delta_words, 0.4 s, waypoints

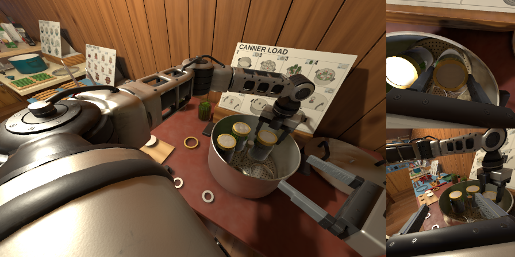R 236 267 131, -51 18 84, 85 0 52, 105. L 298 385 344, 1 100 1, 78 0 -62, 72. Base. Head 49 45. Camera 520, 0 70 71, 100 0 0

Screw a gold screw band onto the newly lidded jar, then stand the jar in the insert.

R left 1 tipaway 0 L near 2 tipaway 0 open 15 B500500500
